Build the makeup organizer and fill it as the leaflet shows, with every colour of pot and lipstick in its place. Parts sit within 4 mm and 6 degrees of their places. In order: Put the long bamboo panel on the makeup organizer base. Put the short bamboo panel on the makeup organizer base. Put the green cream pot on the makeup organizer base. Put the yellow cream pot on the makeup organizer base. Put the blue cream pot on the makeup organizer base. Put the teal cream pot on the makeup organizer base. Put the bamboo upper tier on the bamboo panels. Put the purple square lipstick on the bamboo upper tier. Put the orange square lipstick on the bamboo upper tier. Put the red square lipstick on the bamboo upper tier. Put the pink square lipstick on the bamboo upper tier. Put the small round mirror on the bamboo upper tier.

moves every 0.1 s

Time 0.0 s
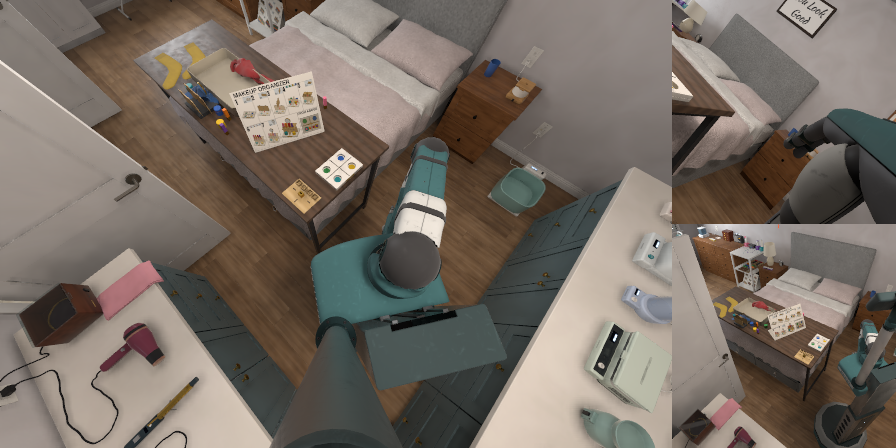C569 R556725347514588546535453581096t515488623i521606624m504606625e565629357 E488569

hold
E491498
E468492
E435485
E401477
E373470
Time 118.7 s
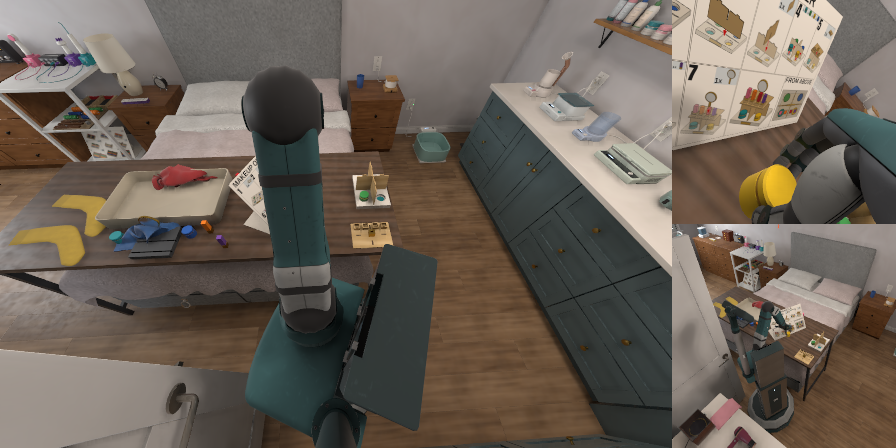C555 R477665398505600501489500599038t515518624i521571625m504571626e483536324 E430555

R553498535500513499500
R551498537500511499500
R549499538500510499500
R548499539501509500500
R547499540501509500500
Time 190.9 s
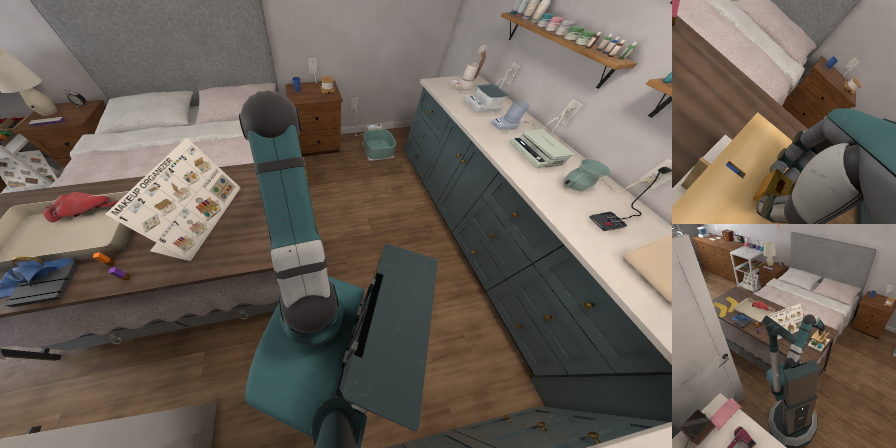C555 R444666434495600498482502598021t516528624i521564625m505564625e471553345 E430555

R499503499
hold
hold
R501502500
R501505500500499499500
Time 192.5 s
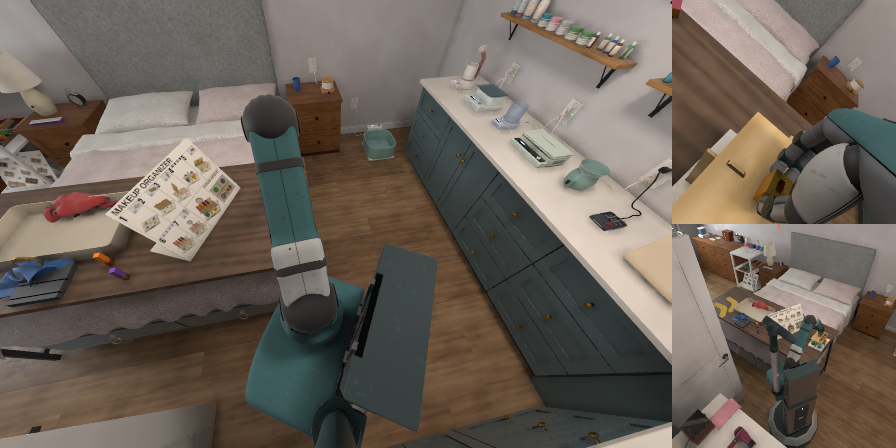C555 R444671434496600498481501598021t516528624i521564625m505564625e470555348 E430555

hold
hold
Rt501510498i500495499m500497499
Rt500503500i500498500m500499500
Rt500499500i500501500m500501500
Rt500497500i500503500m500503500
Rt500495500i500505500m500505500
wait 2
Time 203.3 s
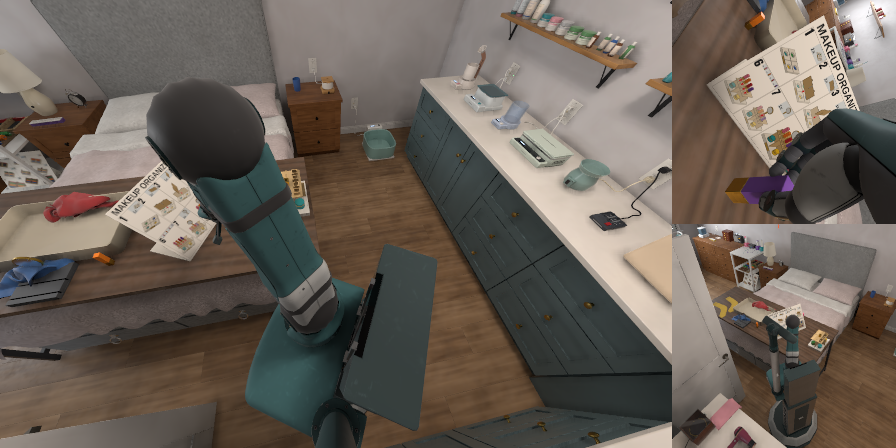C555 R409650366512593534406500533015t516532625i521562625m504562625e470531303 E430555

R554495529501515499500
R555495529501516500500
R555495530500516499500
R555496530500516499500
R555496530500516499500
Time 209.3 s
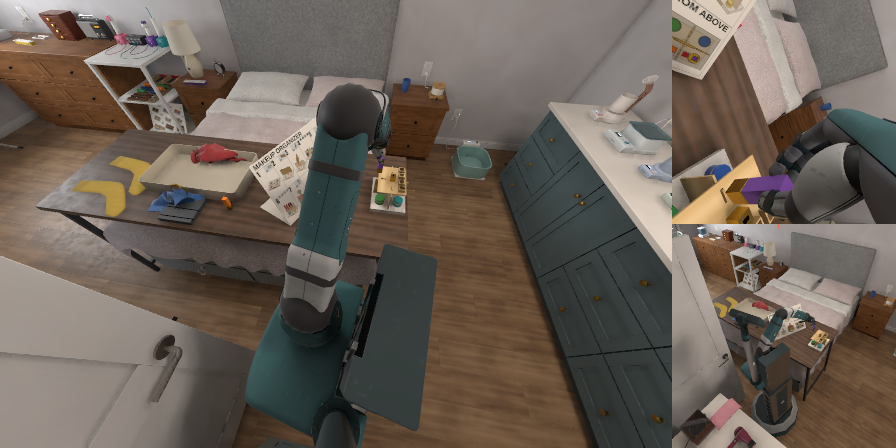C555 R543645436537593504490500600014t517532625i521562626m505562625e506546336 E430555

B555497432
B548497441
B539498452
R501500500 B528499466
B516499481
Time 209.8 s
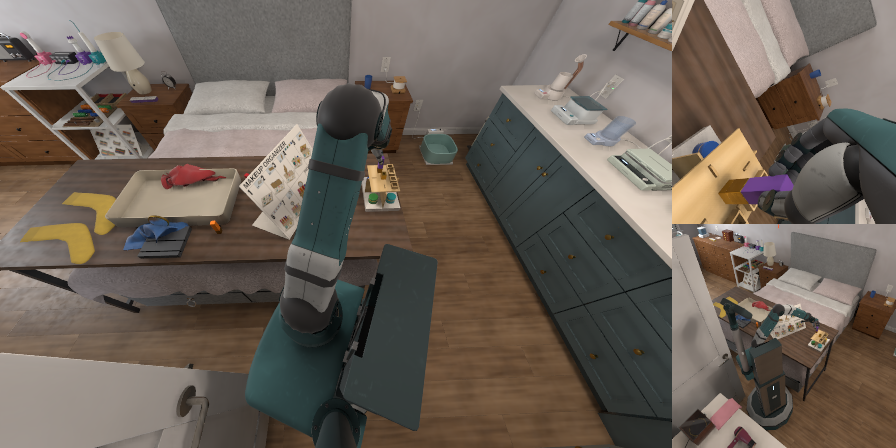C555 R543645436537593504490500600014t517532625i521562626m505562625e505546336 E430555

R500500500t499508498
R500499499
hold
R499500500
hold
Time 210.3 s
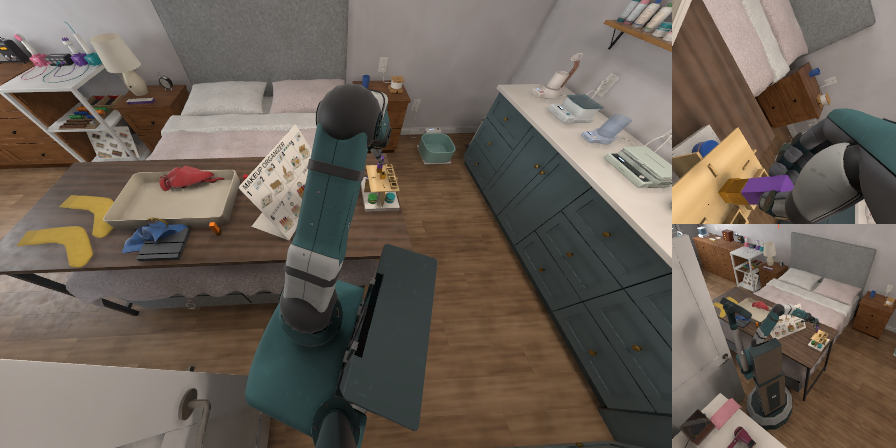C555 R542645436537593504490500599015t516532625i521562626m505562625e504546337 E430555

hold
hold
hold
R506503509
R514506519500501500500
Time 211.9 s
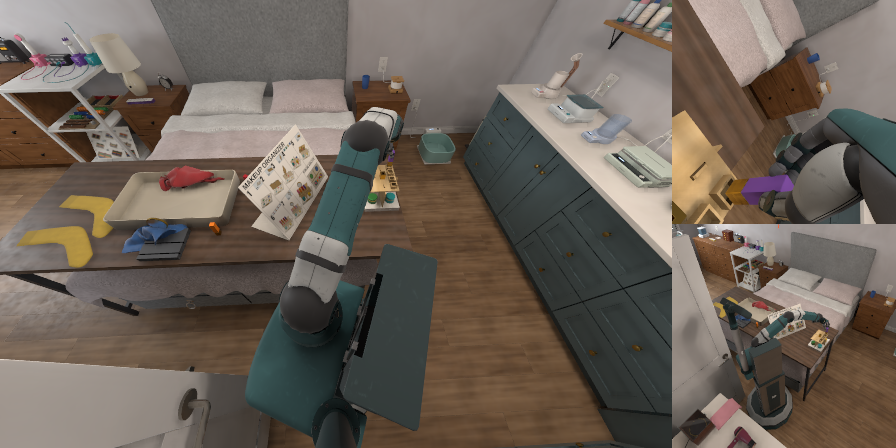C555 R559655460536593501495501600015t516532625i521562626m505562625e514571355 E430555

R500503500
hold
hold
hold
R500500499500501501500
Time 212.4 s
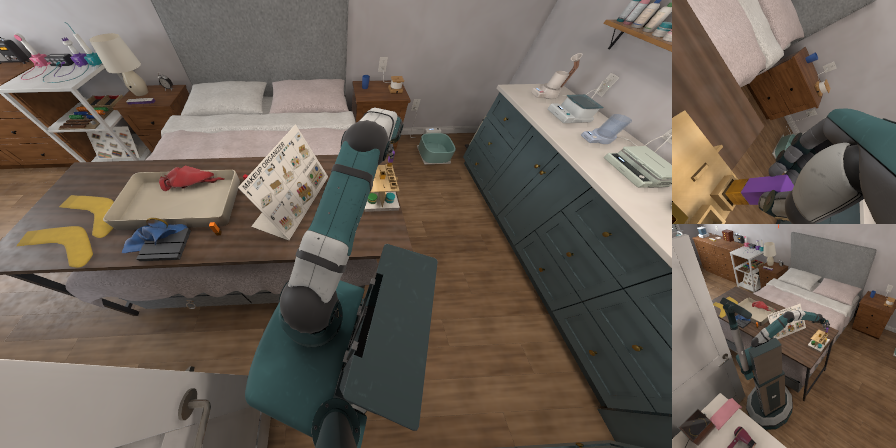C555 R559656460535594501495500600015t516532625i521562626m505562625e514571356 E430555

hold
R500502499
R500503499
R500504500
R500504500
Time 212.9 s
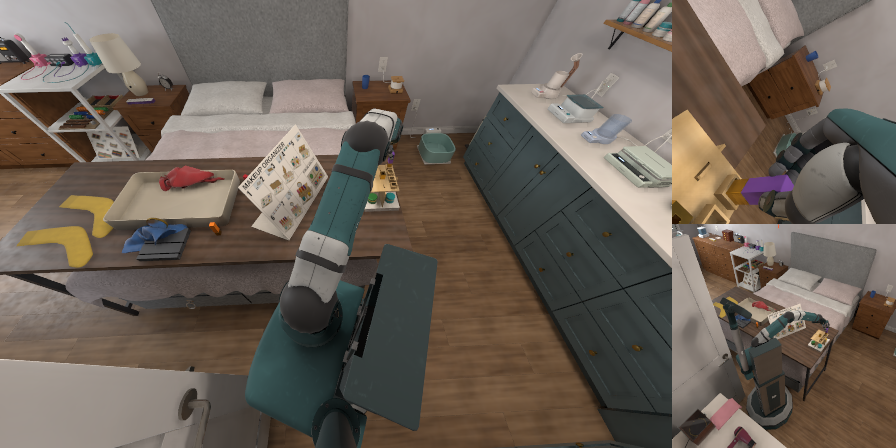C555 R559657460535594501496500600015t516532625i521562626m505562625e514572356 E430555

hold
hold
hold
R500502500
R500505500
R500507501499500500500
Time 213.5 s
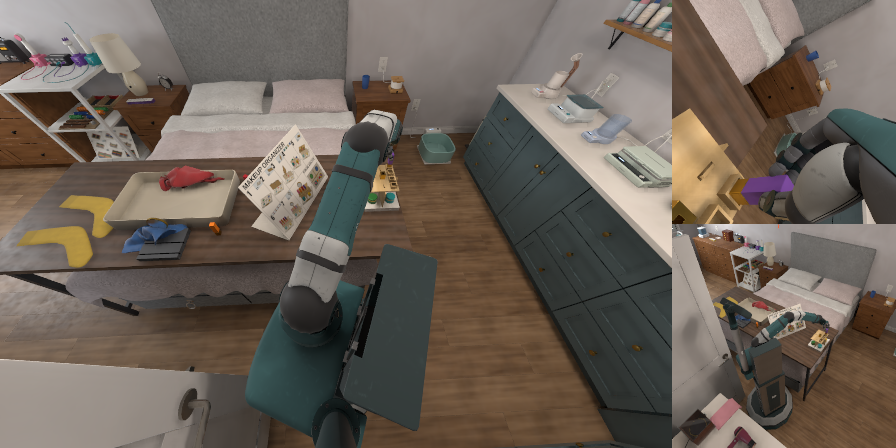C555 R559659460535594501496500600015t516532625i521562626m505562625e514572356 E430555

R500506501t501507498i500496498m500498499
R500503500499499500500t500502500i500499500m500499500
Rt500499500i500501500m500501500
R500501500500500500500t500497500i500503500m500503500
Rt500495500i500505500m500505500
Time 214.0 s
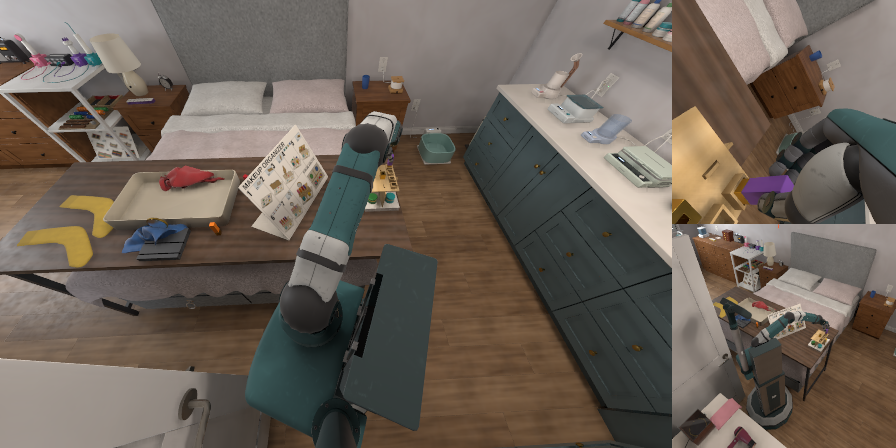C555 R559661460535594500496502600018t516530625i521563626m505563625e515574357 E430555

Rt500494500i500506500m500506500
Rt500496500i500504500m500503500
Rt500499500
hold
hold
R500490500
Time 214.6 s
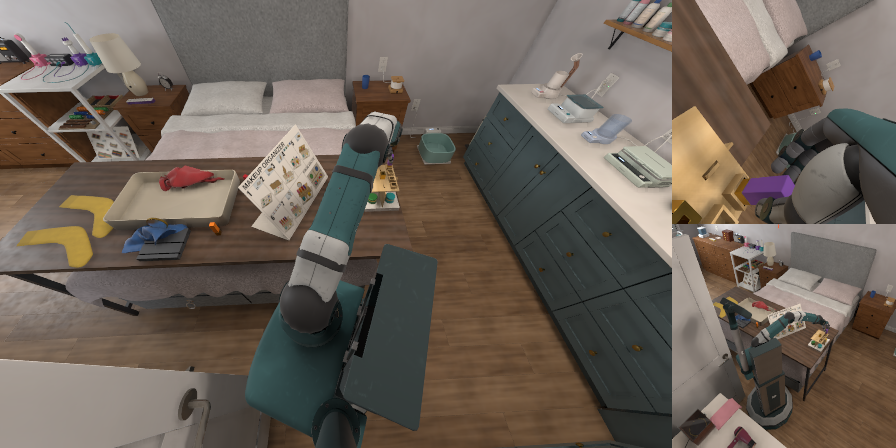C555 R559661460535594500496501600027t516525625i521568625m505568625e515574357 E430555

R498480499t500499499i500501500m500502500
R490476493500498499500
R479481486500496498500
R466489479500494498500
R456496474501492497500
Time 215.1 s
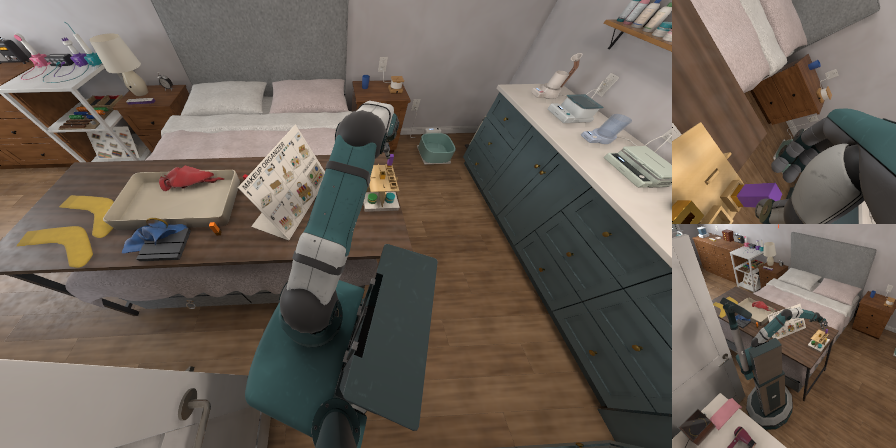C555 R551652455536593503491501600030t516525624i522569625m505569625e510563351 E430555

R453500470501491497500
R451501470500491497500
R452501470500491497500
R451501470500490497500
R451501470501490497500
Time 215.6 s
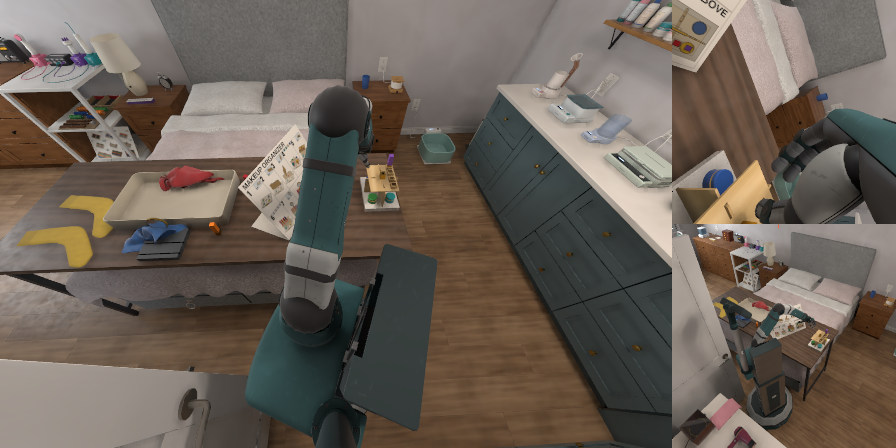C555 R527652440541591511474500597030t516524624i522569625m505570625e499548340 E430555

R451501470501489497500
R451501470500489497500
R451501471500489497500
R451502471501488498500
R450502470501488497500
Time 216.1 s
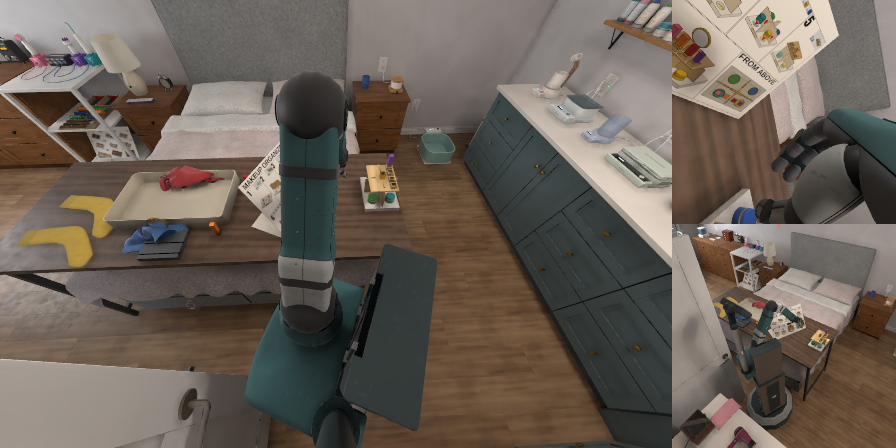C555 R503652425543588522455500589030t516524624i522569625m505570625e490539330 E430555

R451501470501487497500
R451501470501487497500
R452501471502487498500
R455501474502487498500
R465501480501490498500
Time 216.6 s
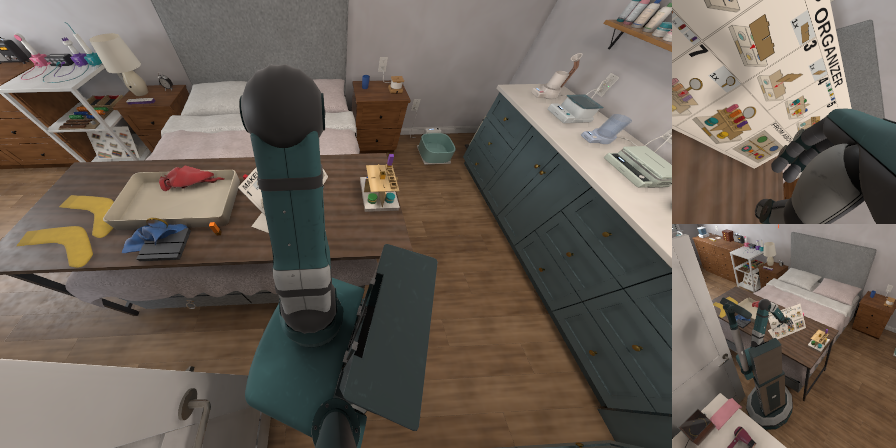C555 R479653410541584535436500577030t516524624i522569625m505570625e483535320 E430555

R475501486500493499500
R486500493500496500500
hold
R498500500
hold
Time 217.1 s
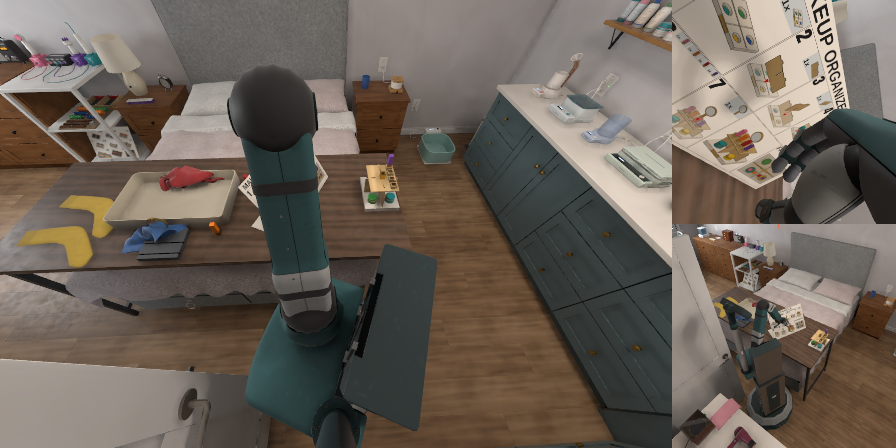C555 R473653406539584538431500572030t516524624i522569625m505570625e481534318 E430555

hold
hold
B498500504
B493500515
B485500530
B477499543
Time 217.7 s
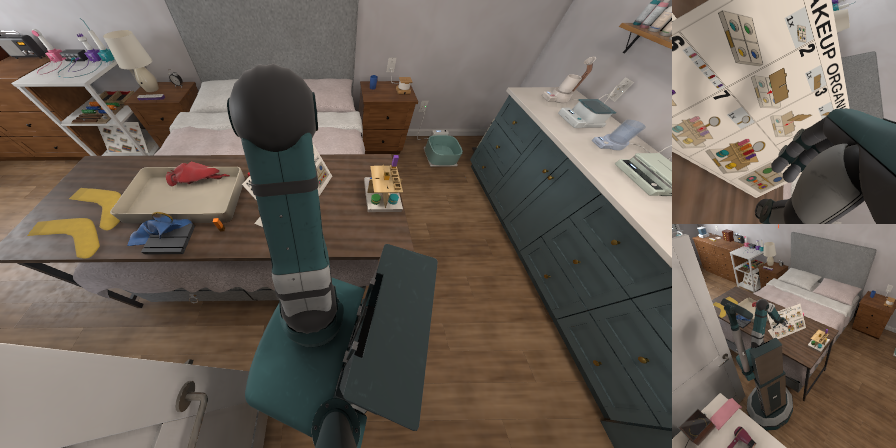C555 R473653406539584538431500572030t516524624i522569625m505570625e482534317 E430555

R500499499 B470499552
B466499559
B463499565
B463498569
B465499566
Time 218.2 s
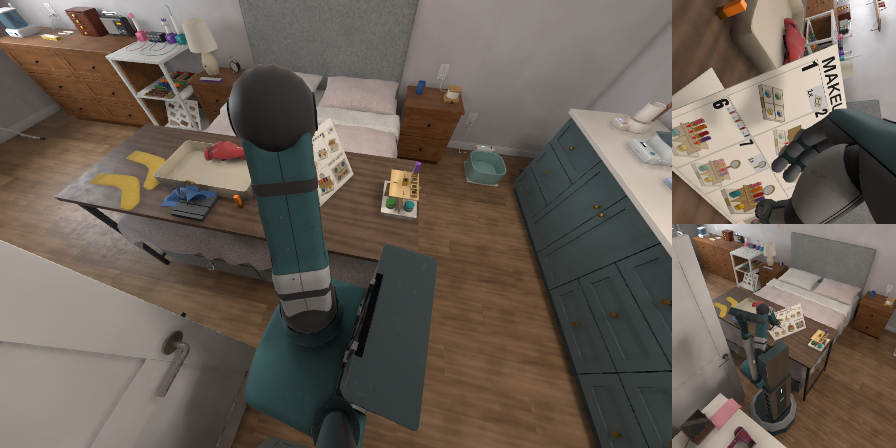C555 R472653406539584538431500572030t516524624i522569625m505570625e481534318 E430555

B469499559
B474500549
B481500537
B489500522
R500501501 B494500505
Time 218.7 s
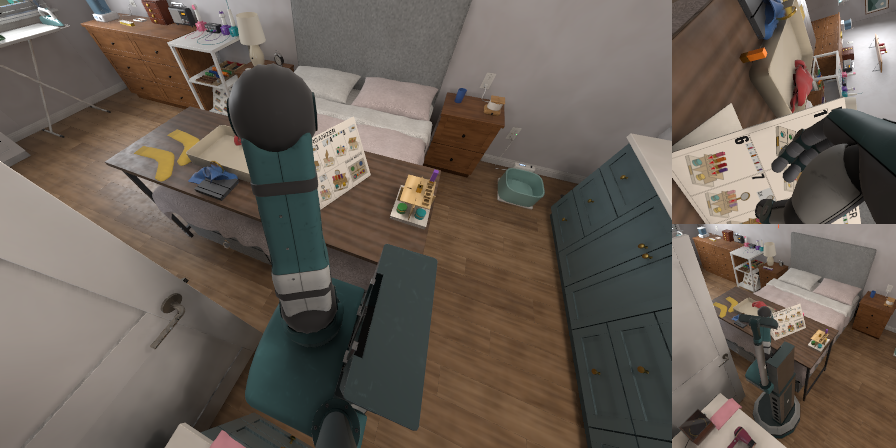C555 R472653406539584538431500572030t516524624i522569625m505570625e481534318 E430555

R500501501 B487501486
B473501467
R504499499 B460502449
B453503438
R500500500 B452504435
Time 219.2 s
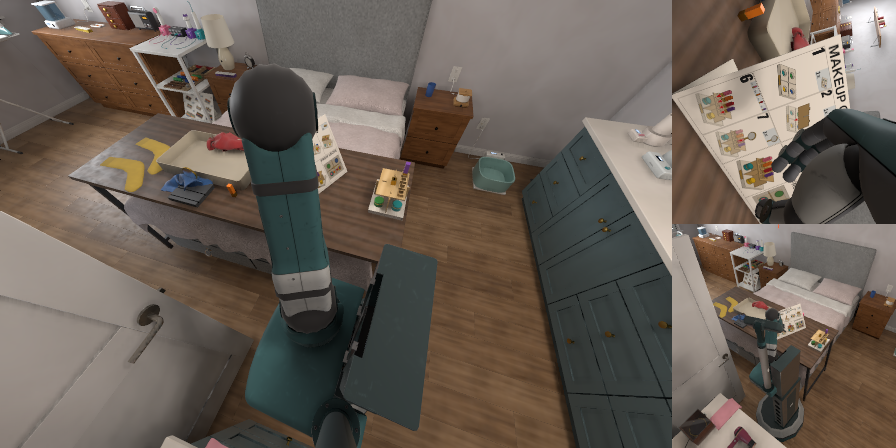C555 R473653406539584538431500572030t516524624i522569625m505570625e481534318 E430555

R499500500500500500500 B457503443
B467502458
B482501478
R497500500
hold
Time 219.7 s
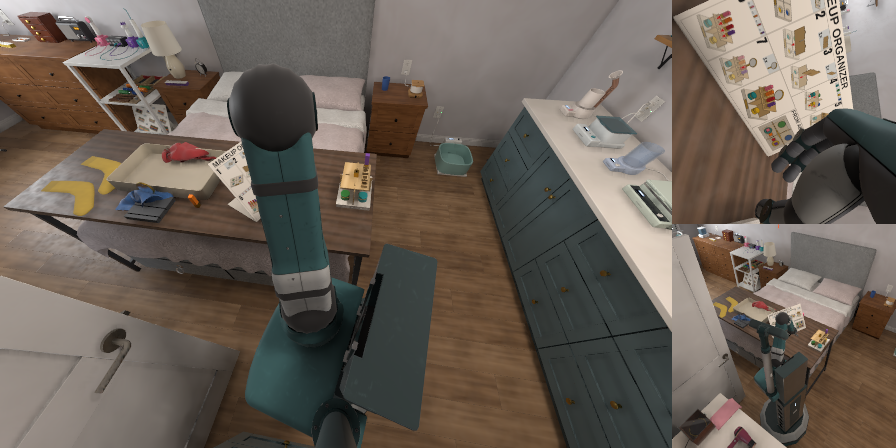C555 R472653406539584538431500572030t516524624i522569625m505570625e481534318 E430555

hold
R502500500
hold
hold
hold
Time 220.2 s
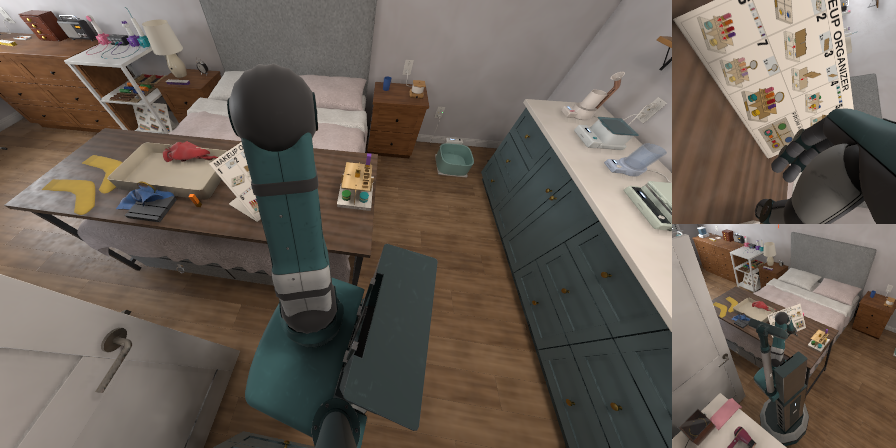C555 R473653406539584538431500572030t516524624i522569625m505570625e481534318 E430555

hold
R489501497500497500500
R476502494500494500500
R462504491500491500500
R452505489500488500500
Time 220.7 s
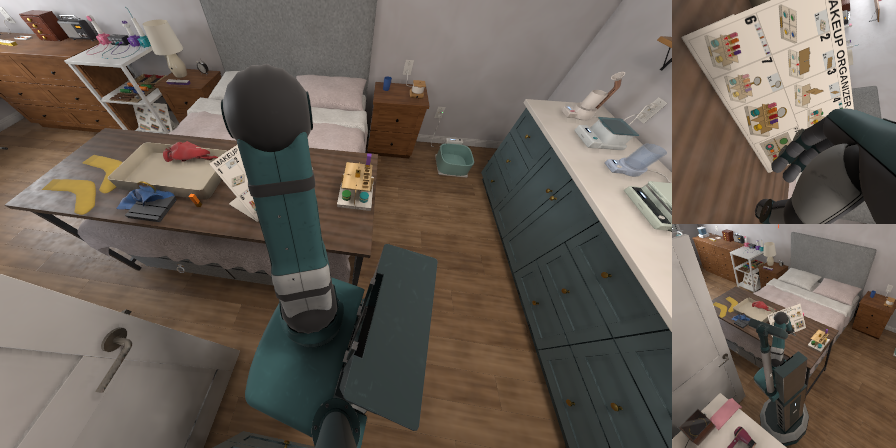C555 R464654404536584541426500567030t516524624i522569625m505570625e479534318 E430555

R446506488500487500500
R443505488500486500500
R442505488500487501500
R441506488500487501500
R440506490500487501500
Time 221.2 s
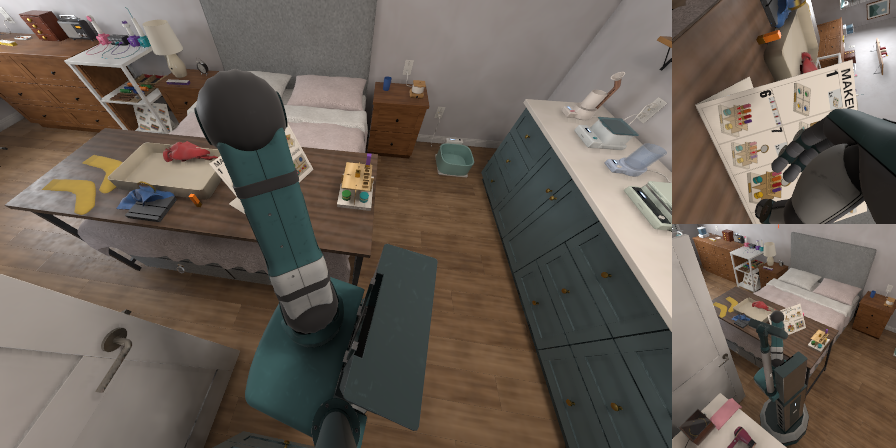C555 R437656399526584548412500548030t516524624i522569625m505570625e470536320 E430555

R440506491500487500500
R440507492499488500500
R440507493499489501500
R440507495500489501500
R440507497500490501500
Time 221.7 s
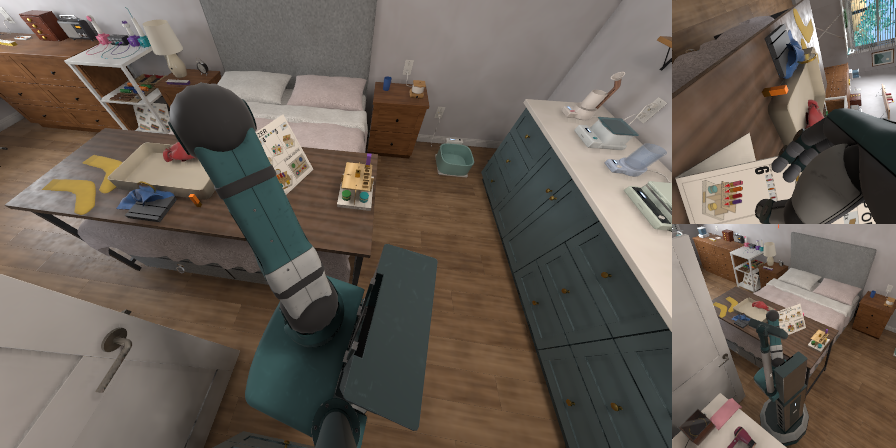C555 R407660396516584552404501529030t516524624i522569625m505570625e458541324 E430555

R440507500500491501500
R441507504500492501500
R442508508500493500500
R443508513500494500500
R444509518500495501500
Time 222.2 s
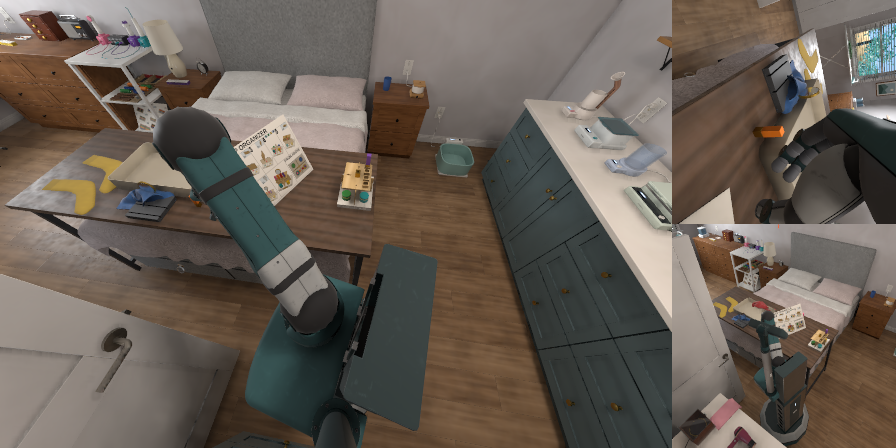C555 R381663399510584553401501517030t516524624i522569625m505570625e444552329 E430555

R446509521500496501500
R448510524500497501500
R449510525
R450511527501498501500
R452512529501498501500
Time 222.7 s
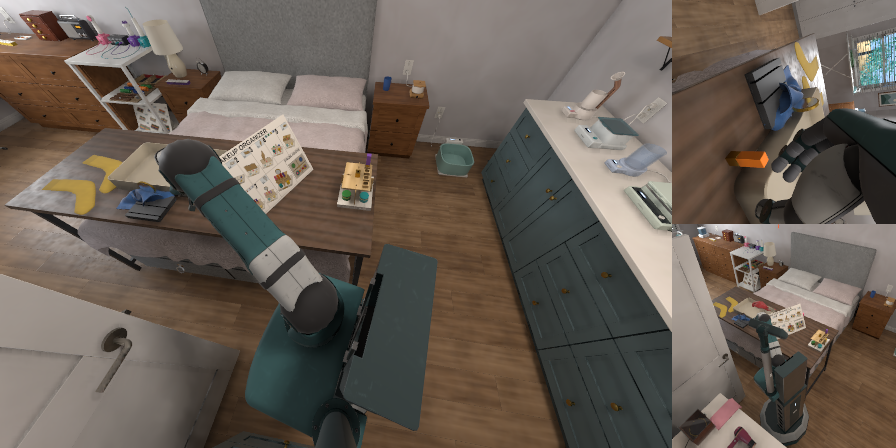C555 R352669413507584553401501511030t516524624i522569625m505570625e431571337 E430555

R455514531
R461516530
R474518522
R486517512
R494510504
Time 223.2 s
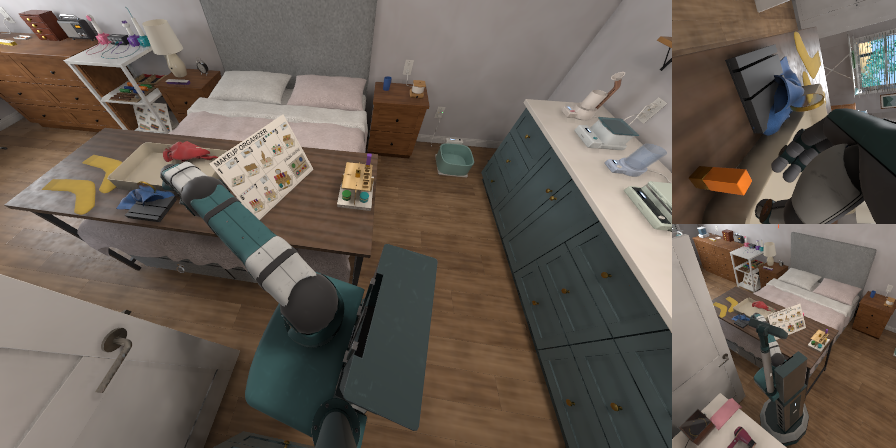C555 R335677425506584553401501510030t516524624i522569625m505570625e423599343 E430555

hold
hold
hold
R501507499
R502514497
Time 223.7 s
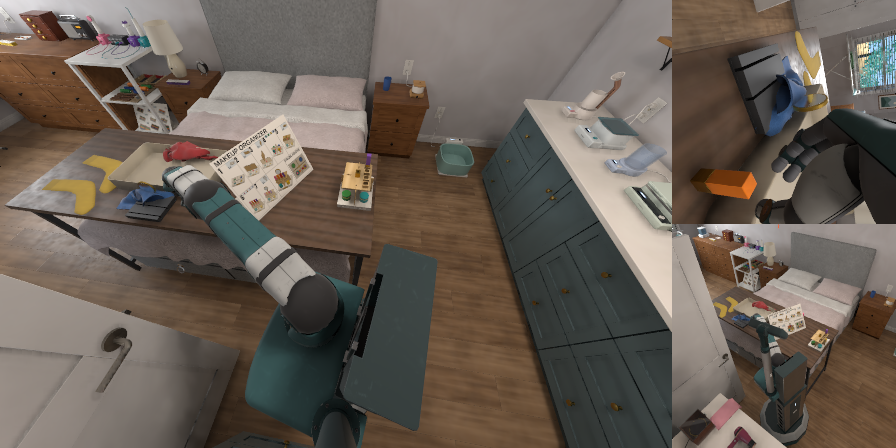C555 R335680425505584554401500510030t516524624i522569625m505570625e422600343 E430555

R502520496
R501520497
R500519499
R500515500
R500508500
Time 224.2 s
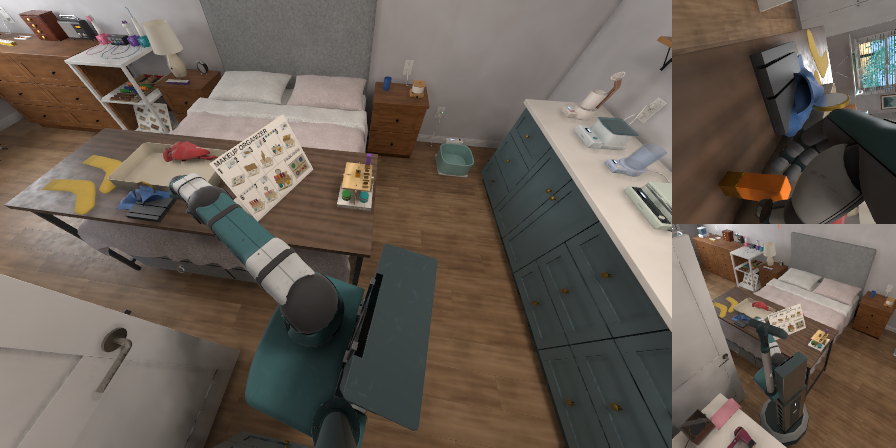C555 R335689424505584554401500510030t516524624i522569625m505570625e422606343 E430555

hold
R500500500
Rt500504500i500495500m500496500
hold
Ri500495500m500496500
Rt499503500i500494500m500495500
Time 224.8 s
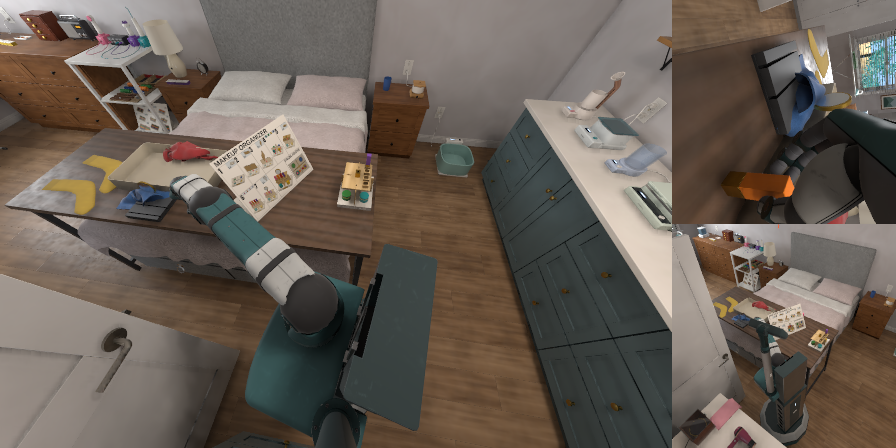C555 R335689424505584554401500510022t516528624i521565625m505566625e422606343 E430555

Ri500495500
Rt500503501i500494500m500495500
Rt500500501i500498499m500495500
Rt500499500m500495500
Rt501504499i499497499m499500500
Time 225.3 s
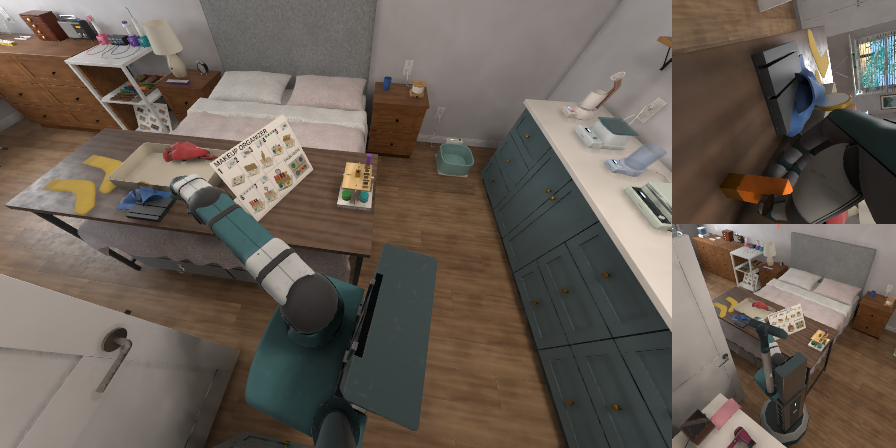C555 R335689424505584554401500510017t515528625i522560625m505560626e422606343 E430555

Rt501509497i499495499m500500499
Rt501511497i499494499
Ri500493498m500498499
Rt500508498
hold
